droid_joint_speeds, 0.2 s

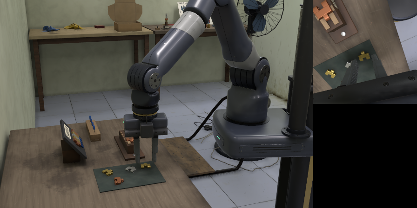R joints -42 45 79 0 57 128, 433 331 35, 0 -1 -100, -100 -7 0, 34. Torso joints 455. Camera 454 1231 490, -5 -95 -32, -100 6 0

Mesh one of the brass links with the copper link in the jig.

[-0.01, 0.07, 0.04, 0.00, -0.11, 0.01, 0.70, 0.000]
